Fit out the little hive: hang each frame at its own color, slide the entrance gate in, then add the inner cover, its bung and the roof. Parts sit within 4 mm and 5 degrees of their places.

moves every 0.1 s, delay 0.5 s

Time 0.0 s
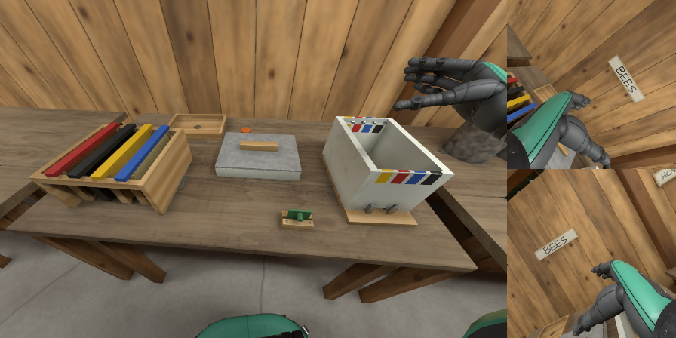C544 R575525328421520558550466580096t515488623i521606624m504606625r487607622l472604602e610587224 L463477321581506558558481421096t515512623i521394624m504394625r487393622l472396602e397544267 E495537

hold
R500497499 L500497499
R500491499e501492499 L500491498e504495502
R500484499e501483497 L500485498e507490501
R500478498501500500500e501476495 L500478498501500500500e507484498
R500475498e503474497 L500475498e507480499
R500473499e505473500 L500473499e508477501
R500477501e504475500 L500477501e507479500
R500480501e502477499 L500480502e505482499
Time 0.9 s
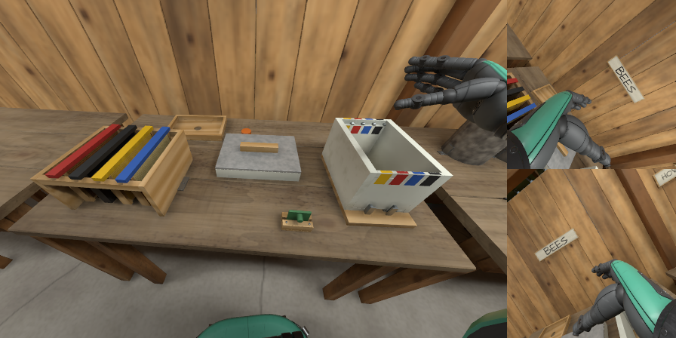C544 R575524329421520558550466580096t515488623i521606624m504606625r487607622l472604602e610587225 L463477321582506558558481420096t515512623i521394624m504394625r487393622l472396602e399545269 E495537

R500480500e501478498 L500481501e505483498
R500480500e501478498 L500480500e505482498
R500480500e501478498 L500480500e504482498
R500481500e501478497 L500481500e504483498
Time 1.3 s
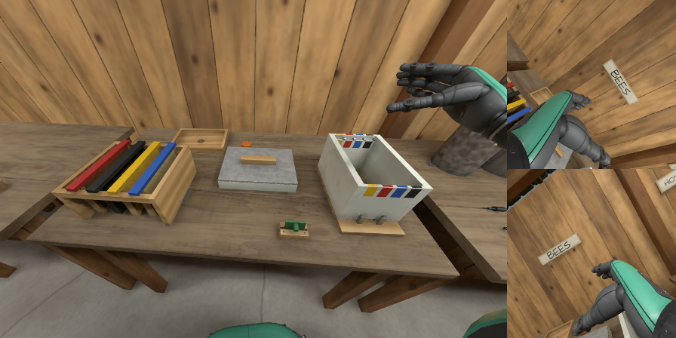C541 R574524333421519558550466580096t515488623i521606624m504606625r487607622l472604602e611587229 L462477325581506558558482420096t515512623i521394624m504394625r487393622l472396602e401547273 E495537

R500481501e501477497 L500481501e505483498
R500481501e501476497 L500480501e506482499
R500480501e502476498 L500479501e507482500
R500481500e502477497 L499482501e507484500
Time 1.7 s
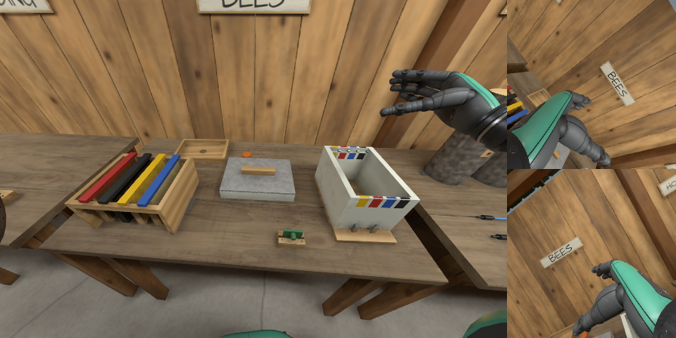C540 R574525336421519558550466580096t515488623i521606624m504606625r487607622l472604602e612587231 L462478328581506558558482420096t515512623i521394624m504394625r487393622l472396602e403549276 E495537

R500487500499500500500e500480495 L500487501e506489499
R500494501e499487495 L500494501499500500500e506495500
Le505500501
L500501501
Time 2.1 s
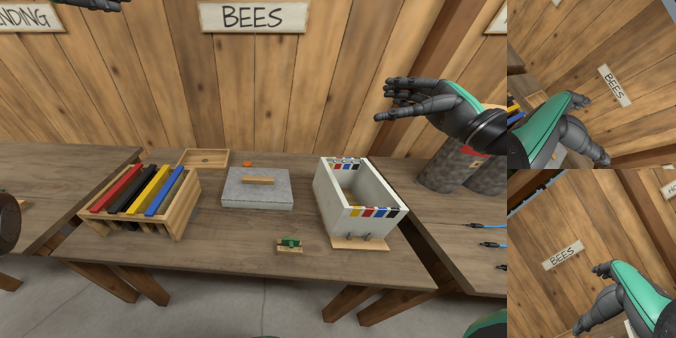C538 R574527339421519558550466580096t515488623i521606624m504606625r487607622l472604602e612587233 L462479331581506558558482420096t515512623i521394624m504394625r487393622l472396602e405551278 E495537

R500499500
hold
hold
B502500495
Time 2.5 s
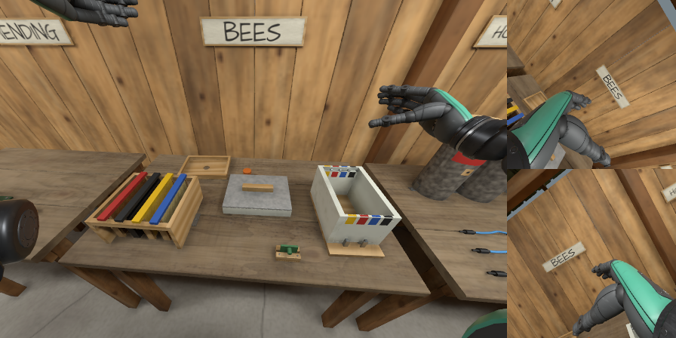C538 R574530341421520557550466580096t515488623i521606624m504606625r487607622l472604602e612588233 L462483333582506558558481421096t515512623i521394624m504394625r487393622l472396602e407555279 E495537

B506499483
B511497468
B516495453
B520494441
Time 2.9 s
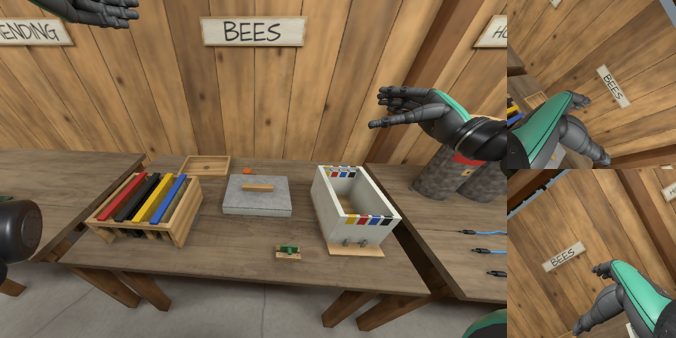C538 R574530341421520558550467580096t515488623i521606624m504606625r487607622l472604602e612587232 L462483333582506558558481421096t515512623i521394624m504394625r487393622l472396602e408555279 E495537

B522493434
B523493431
B522494432
B520494438
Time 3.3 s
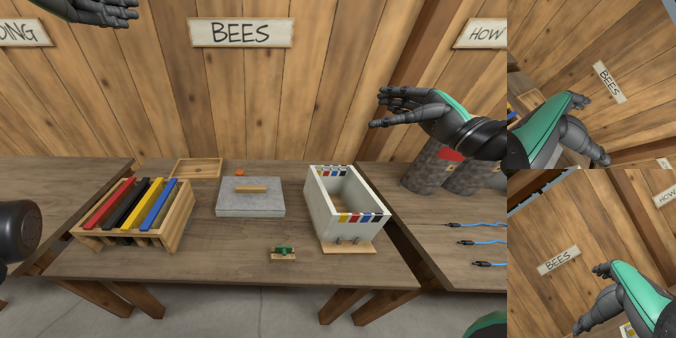C537 R574529341421520558550466580096t515488623i521606624m504606625r487607622l472604602e612587234 L461482333581506558558481421096t515512623i521394624m504394625r487393622l472396602e407555277 E495537

B517495448
B513496460
B508498475
hold
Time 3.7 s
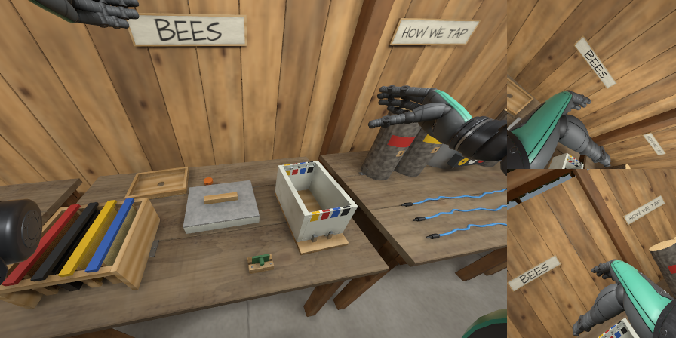C538 R574530341421520557550467580096t515488623i521606624m504606625r487607622l472604602e612587232 L462483333582506558558481421096t515512623i521394624m504394625r487393622l472396602e408555279 E495537

hold
hold
hold
hold
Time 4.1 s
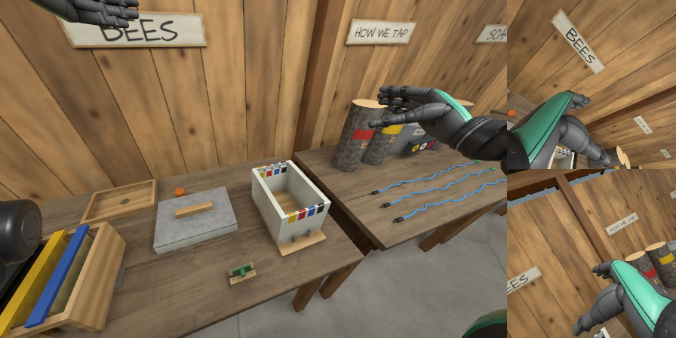C538 R574530341421520557550467580096t515488623i521606624m504606625r487607622l472604602e612587231 L462483333581507558558481421096t515512623i521394624m504394625r487393622l472396602e408555278 E495537

hold
hold
hold
hold
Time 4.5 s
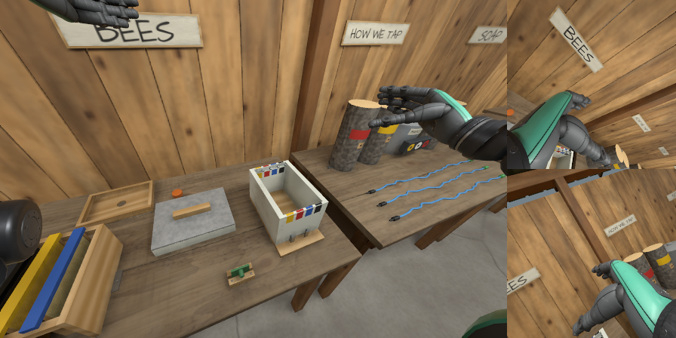C537 R574530341421520558550466580096t515488623i521606624m504606625r487607622l472604602e612587233 L462482333581506558558481421096t515512623i521394624m504394625r487393622l472396602e408555280 E495537

E504503
E521515
E544531
E559542
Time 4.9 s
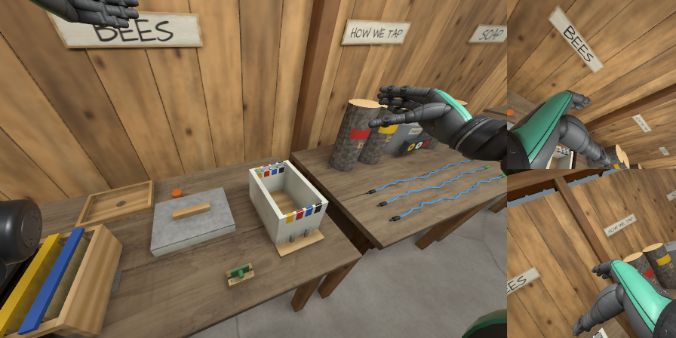C538 R574530341421520557550467580096t515488623i521606624m504606625r487607622l472604602e612587232 L462482333581506558558481421096t515512623i521394624m504394625r487393622l472396602e408555279 E495537

E554538
hold
hold
hold
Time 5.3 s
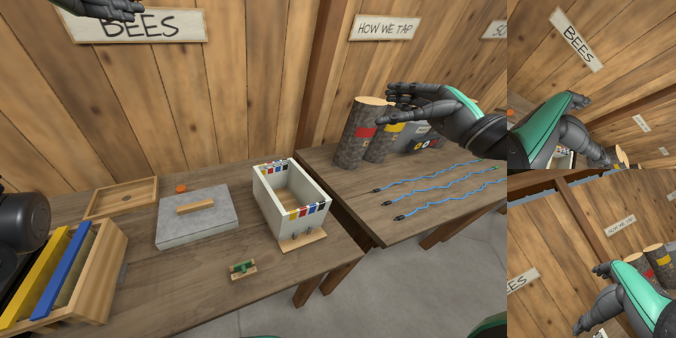C539 R579529338423520561553466578096t515488623i521606624m504606625r487607622l472604602e612586228 L466482335584506554554481418096t515512623i521394624m504394625r487393622l472396602e410554284 E497539

hold
hold
hold
hold
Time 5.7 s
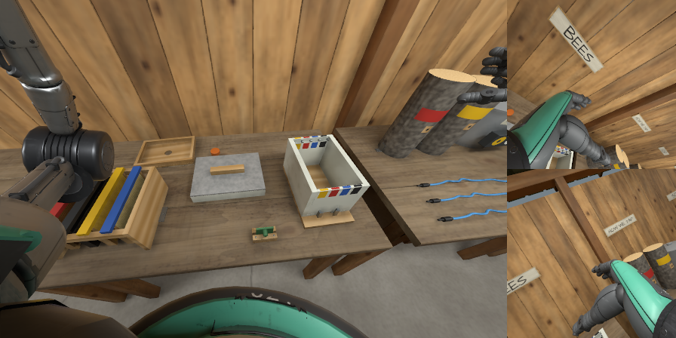C548 R601525322438520576568466565096t515488623i521606624m504606625r487607622l472604602e611583207 L490478342593506535536481409096t515512623i521394624m504394625r487393622l472396602e425551304 E510547

hold
Li498500500m500512501r500507501l500501500
Li496500500m500543488r500533498l502518507
Li495500500m501558464r502561474l505549500
Lm502543455r502554453l507562474
Li498500500m502519466r504529453l505542454
Lm501504486
Lm500502493l501500481
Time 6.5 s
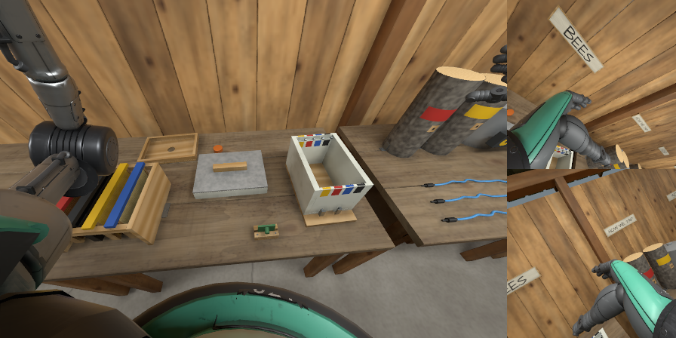C548 R601525321438520576569466565096t515488623i521606624m504606625r487607622l472604602e610583206 L491478342594506535535481408096t515512623i521394624m504397626r487395622l472396602e425551304 E510547

Lm500500495r500500494l501499493
L498502502500500502500t500495501i500505501m500500497
L493506505501500505500t500490501i500510501
L487513509501501509500t500488501i500512501
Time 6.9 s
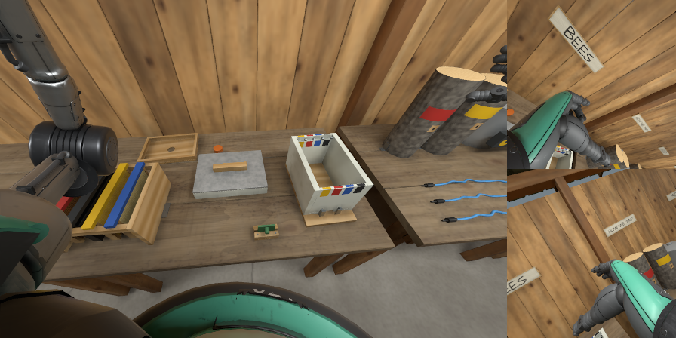C548 R601525321438520576569466565096t515488623i521606624m504606625r487607622l472604602e610583206 L491478342594506535535481408071t515512623i516395624m506456580r490460574l478462571e425551304 E510547

L480520513502502513500t500487500i500513500l500501500
L473527517503503518500t500488500i500513500
L466535519503505522500t500487500i500513500
L461542519503507525500t500486500i500513500
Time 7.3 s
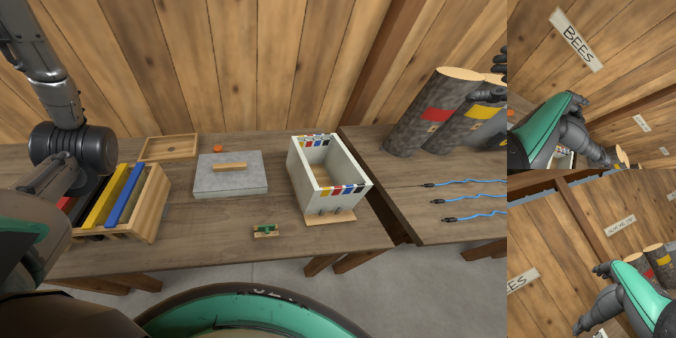C548 R601525321438520576569466565096t515488623i521606624m504606625r487607622l472604602e610583206 L490479343593508535536482408067t515509624i515398625m506456574r490460567l479460560e424551304 E510547

L458546517504509526500t500488500i500510500
L456548513505511526500t500492500i500505500
L455549509505512526500t500499500i500503500
L455549506505514525500t500498500
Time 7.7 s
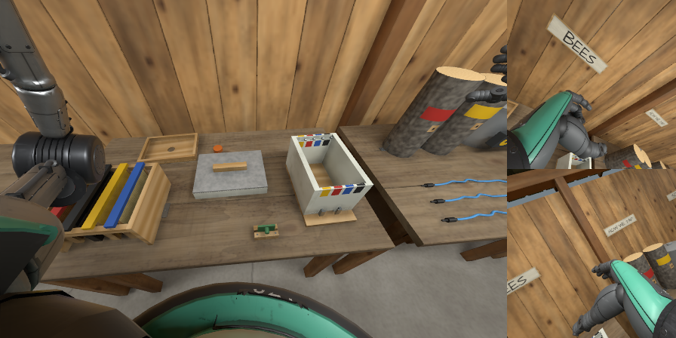C548 R601525321438520576569466565096t515488623i521606624m504606625r487607622l472604602e610583206 L481490349591528532535493406042t515493624i516415625m506456575r490460566l479461560e415555298 E510547

L455549503506515523500t500493499i500509499m500500499r500499499l500500499
L455549499507516522500t500499500i500501500m500500499r500499500l500499500
L454548496507517522500t500501500m501500500
L453548493508518521500m500500501l500500501
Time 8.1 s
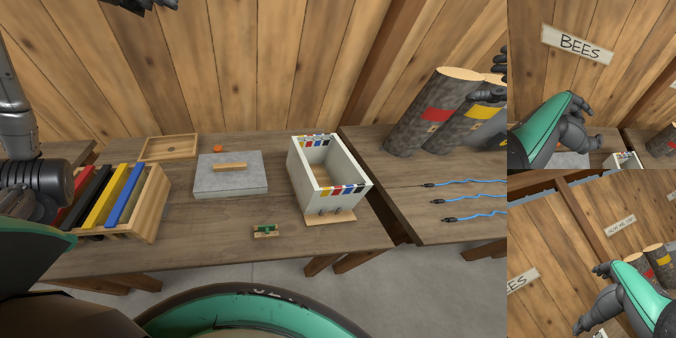C548 R601525321438520576569466565096t515488623i521606624m504606625r487607622l472604602e611583206 L462511356578559521520509402023t515480624i516426625m506456575r490460566l479461560e403561286 E510547

L453547489509518520500t500501500i499498500
L453547486510519520500
L452546484511520520500
L451545482513520519500
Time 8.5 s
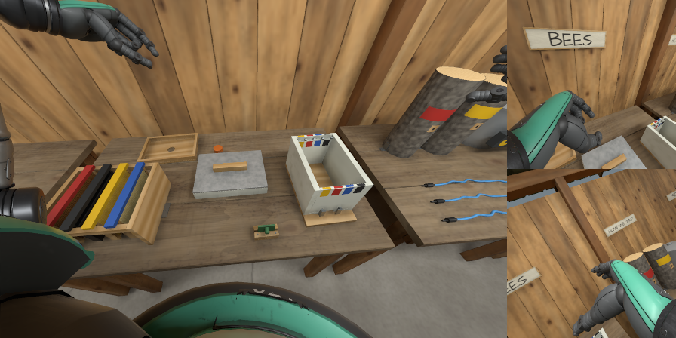C548 R601525321438520576569466565096t515488623i521606624m504606625r487607622l472604602e611583206 L441534356558580512491520402018t515477624i516431625m506456574r490459566l479461559e397567274 E510547

L451543479514520518500
L451542476515521519500
L450540473517521519500
L449538470519521520500
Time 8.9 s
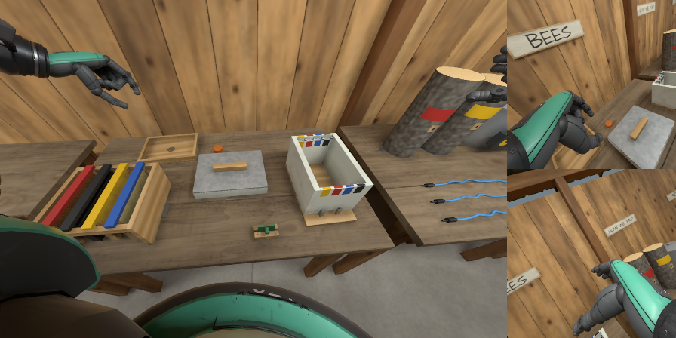C548 R601525321438520576569466565096t515488623i521606624m504606625r487607622l472604602e611583206 L420555351536593511458526413021t515479624i515428625m506456575r490459566l478461560e395574263 E510547

L448535467520521521500
L449531464521521522500
L451526463522520522500e497500468
L456521466521517521500e497498470
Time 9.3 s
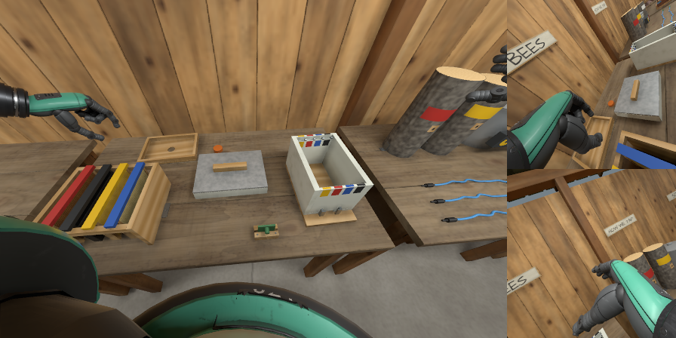C548 R601525321438520576569466565096t515488623i521606624m504606625r487607622l472604602e611583206 L397574341516596524428528437022t515479624i515428625m506456575r490459566l478461560e397580252 E510547

L465517472518513518500e500500479
L477516481512509513500
L489516491506505507500
L496512498
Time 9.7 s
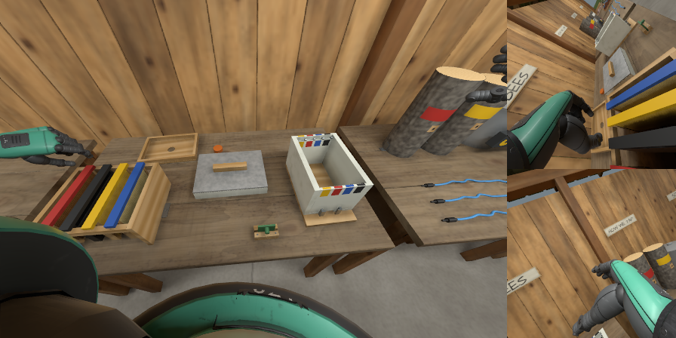C548 R601525321438520576569466565096t515488623i521606624m504606625r487607622l472604602e611583206 L375588327501586551406518471022t515479624i515428625m506456575r490459566l478461560e397583240 E510547

L499506501500500501500
hold
hold
hold
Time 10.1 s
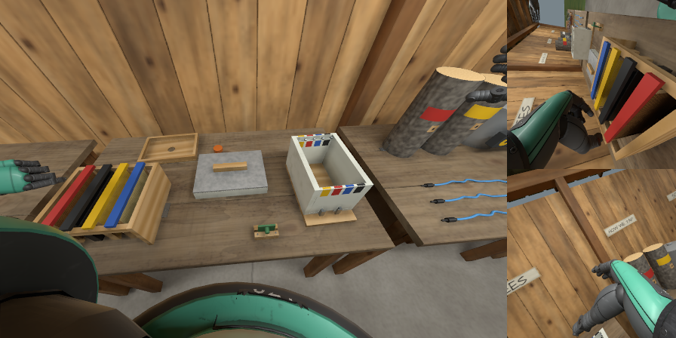C548 R601525321438520576569466565096t515488623i521606624m504606625r487607622l472604602e611583207 L362595318495572569401502490022t515479624i515428625m506456575r490459566l478461560e398583234 E510547

hold
L502506500
L503513500499501500500
L503520500
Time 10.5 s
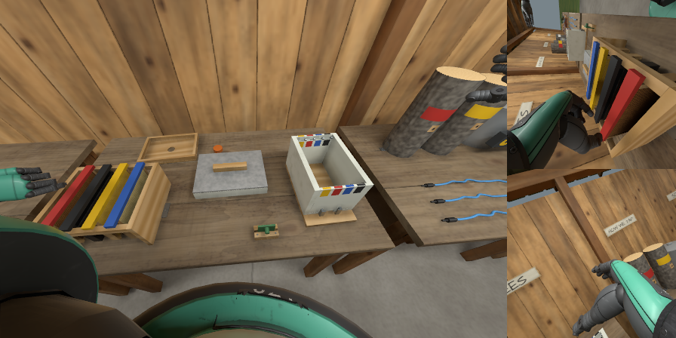C548 R601525321438520576569466565096t515488623i521606624m504606625r487607622l472604602e611583206 L361598317494570571400500491022t515479624i515428625m506456575r490459566l478461560e398584234 E510547

L503523500t500497500i500502500
L502520500t500495500i500504500
L500515500i500504500
L500508500t500496500i500504500
Lt500496500i500504500
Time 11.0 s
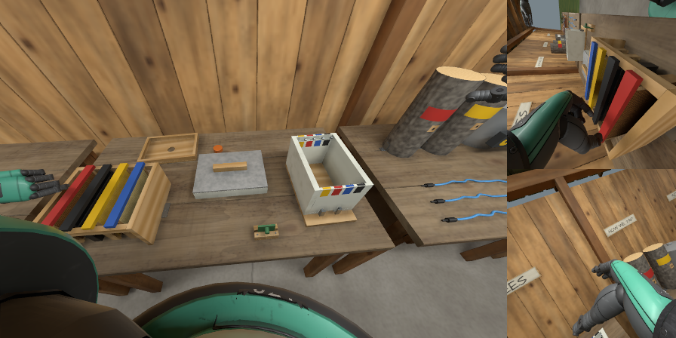C548 R601525321438520576569466565096t515488623i521606624m504606625r487607622l472604602e611583206 L361602317495571570400500492022t515479624i515428625m506456575r490459566l478461560e399585233 E510547

Li500504500
Lt500501500i500505500
Li500505500
Lt500496499i500503499l501500499
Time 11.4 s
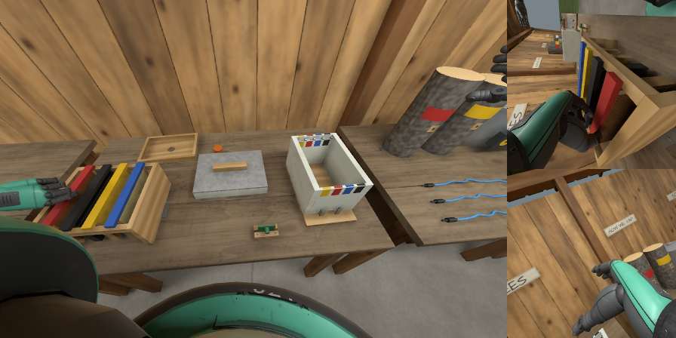C548 R601525321438520576569466565096t515488623i521606624m504606625r487607622l472604602e611583206 L362610317495571570400500492015t515474624i515431625m506457575r490459566l478461560e401586233 E510547

Lt501487497i502510497m500500497r500500498l501500498
Lt502479494i503516494r500500497l501500497
L500498500t502479494i503518494m500500497r500500497
L500492500m500500497r500500497l501500497
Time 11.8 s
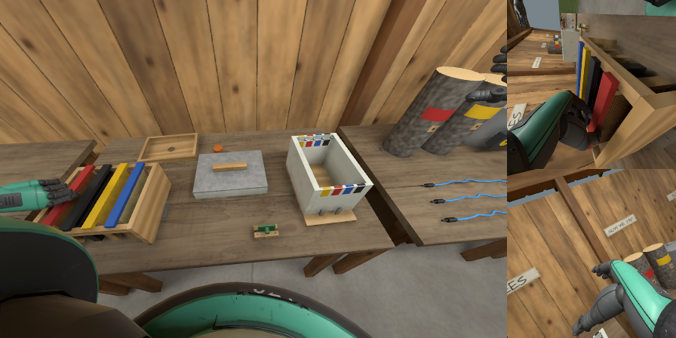C548 R601525321438520576569466565096t515488623i521606624m504606625r487607622l472604602e611583206 L362610317495571570400500492012t515473624i515435626m506456575r490459566l478461560e401586233 E510547

L500482500t501481494i502518493m500500497r500500497
L500470500i502519493m500500497r500500497l500500498
L501460499m500500497r500500497l500500498e488488496
L502453499501501500500e484483494
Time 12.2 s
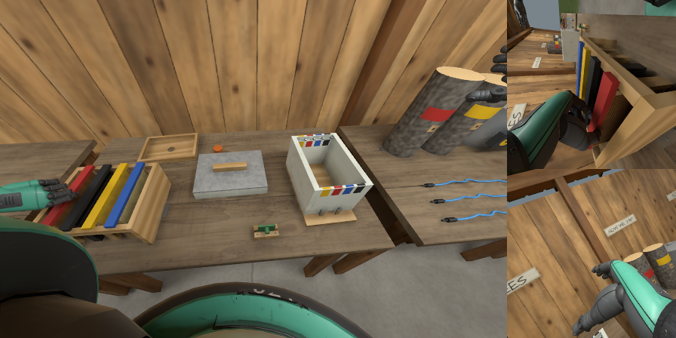C548 R601525321438520576569466565096t515488623i521606624m504606625r487607622l472604602e611583206 L362610317495571570400500492009t516471624i516437625m506456572r490459564l479461558e401586233 E510547

L502450500m500500497r500499497l500499498e484482497
L502449502500501500500e482478498
L506451505500503500500m500500497l500499498e482477501
L519457513501508500500e485480511
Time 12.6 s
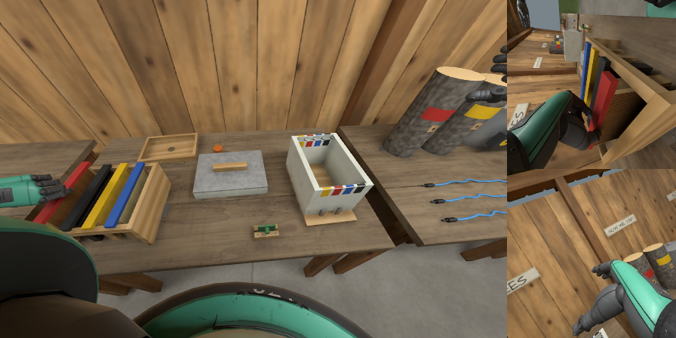C548 R601525321438520576569466565096t515488623i521606624m504606625r487607622l472604602e611583206 L362601317495571570400500492009t516471624i515437625m506456568r490460560l479461555e398583232 E510547

L533465522501514500500m500499498r499499499l500499499
L544474524500516500500
L551483521500516500500
L555488518500516499500r500499499
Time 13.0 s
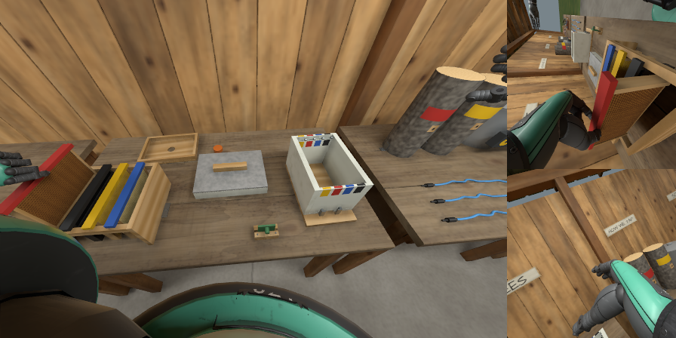C548 R601525321438520576569466565096t515488623i521606624m504606625r487607622l472604602e611583206 L363580318495571570400499493009t516471624i515437625m506456565r490459557l479460552e390574232 E510547

L557490516500516499500e496492512
L558492514500515499500e496492510
L558493513501513499500e497492511
L558494512501512499500
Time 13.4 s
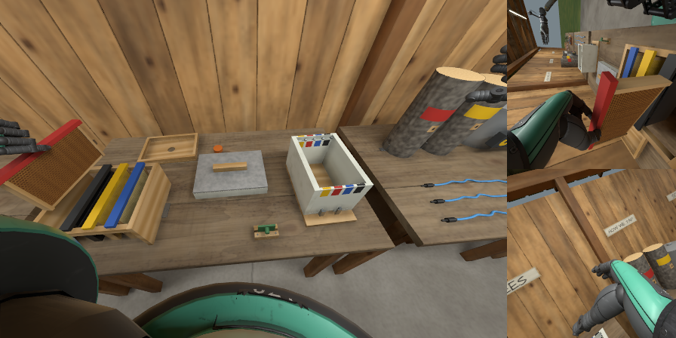C548 R601525321438520576569466565096t515488623i521606624m504606625r487607622l472604602e611583206 L375567325507571570401499510010t516471624i515437625m506455563r490458557l478459551e387569237 E510547

L558495512500511500500
L559496511500509500500
L559496511501508499500
L559497510501506498500
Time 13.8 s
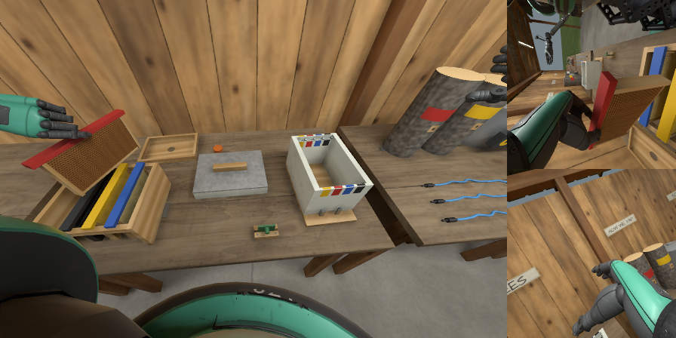C548 R601525321438520576569466565096t515488623i521606624m504606625r487607622l472604602e611583206 L403563333524571566406500535010t516471624i515437625m506455563r490457556l478459551e385565244 E510547

L558497509501504499500
L552498508501503499500
L545498507e499480517
L542498507e503487520
